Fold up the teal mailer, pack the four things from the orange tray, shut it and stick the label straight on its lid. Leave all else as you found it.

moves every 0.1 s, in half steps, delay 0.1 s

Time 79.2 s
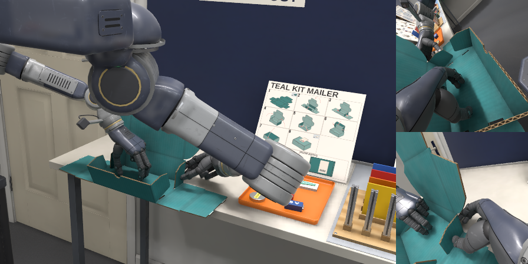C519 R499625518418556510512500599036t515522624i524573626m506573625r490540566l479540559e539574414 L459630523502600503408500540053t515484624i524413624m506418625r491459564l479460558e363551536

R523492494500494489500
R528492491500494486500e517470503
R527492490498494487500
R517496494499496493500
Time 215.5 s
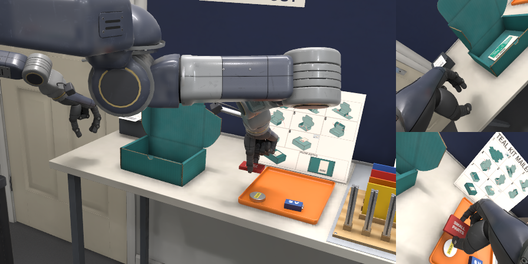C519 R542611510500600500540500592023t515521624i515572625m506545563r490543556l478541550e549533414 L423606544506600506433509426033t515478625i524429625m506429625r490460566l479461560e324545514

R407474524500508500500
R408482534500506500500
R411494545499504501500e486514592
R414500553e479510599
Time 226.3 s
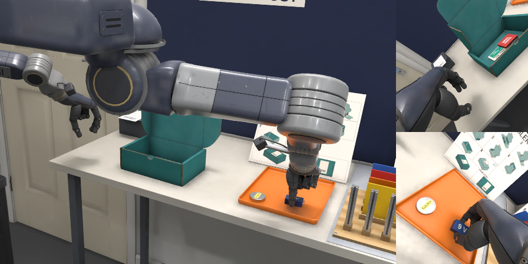C519 R569626490500600500534500594011t515529624i515565625m507545563r490542556l478541551e546540397 L423606544506600506433509426033t515478625i524429625m506429625r490460566l479461560e324545514

R434454530500506500500
R417462539500508500500
R410464543500508500500e508486538
R410464543500510500500e508498544
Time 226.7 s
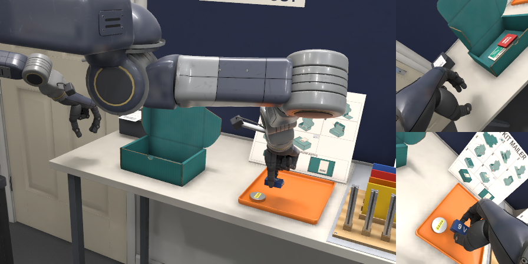C519 R554616498500600500538500592011t515529624i515565625m507545563r490542556l478541551e547532401 L423606544506600506433509426033t515478625i524429625m506429625r490460566l479461560e324545514

R411464542500510500500e508508547
R410464543500508500500e506506559
R411468545500508500500e505504569
R411474545e500506581
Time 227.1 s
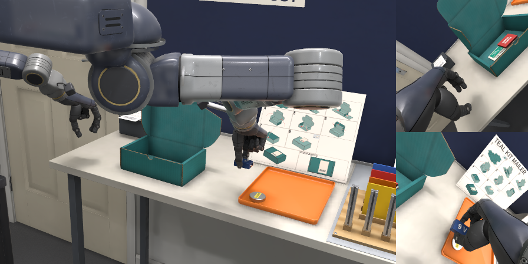C519 R534608508500600500544500590011t515529624i515565625m507545563r490542556l478541551e548532412 L423606544506600506433509426033t515478625i524429625m506429625r490460566l479461560e324545514

R410482549500504503500e494512589
R410490552e488514595
R413498552500502500500e480512601
R413502555e472516604
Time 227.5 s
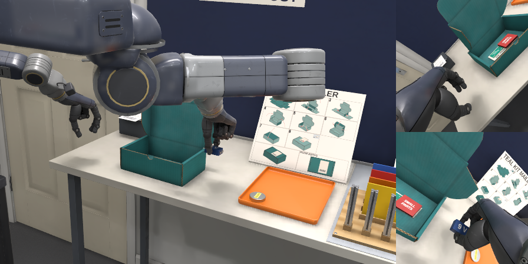C519 R514605520499600500547500588011t515529624i515565625m507545563r490542556l478541551e548535431 L423606544506600506433509426033t515478625i524429625m506429625r490460566l479461560e324545514

R413504555e463516601
R413502555e456512597
R413502555e447516591
R414504553e440518587
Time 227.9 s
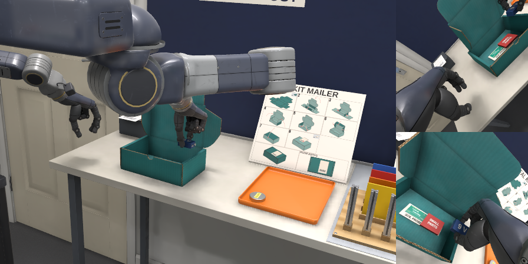C519 R495606533500600500547500588011t515529624i515565625m507545563r490542556l478541551e540537453 L423606544506600506433509426033t515478625i524429625m506429625r490460566l479461560e324545514

R419514549t500512497i502487496r500501499e440518576
R427528543e439526566
R444550532e448536547
R461570520e458542532
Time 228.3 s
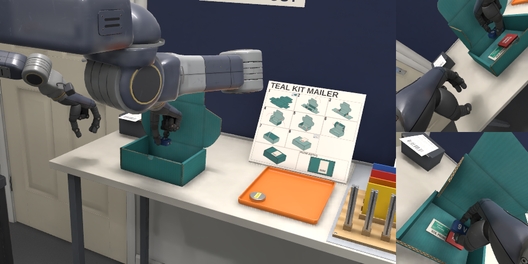C519 R478611544500600500547500588011t514529624i515565625m507545563r490543556l478541551e527542470 L423606544506600506434509426033t515478625i524429625m506429625r490460566l479461560e324545514

R479568510e471538519
R492554503e480534509
R496538499e489524503
R500526497e492516503
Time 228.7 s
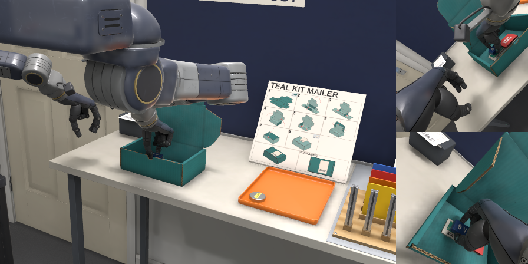C519 R473625547500600500547500588011t514529624i515565625m507545563r490543556l478541551e520550475 L423606544506600506433509426033t515478625i524429625m506429625r490460566l479461560e324545514

R500514497
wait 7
Rt501512497i502489497
Rt501509498i501492498
Rt500503499i500497499
Rt500499500i500501500
Rt500498500i500502500
Rt500497500i500503500
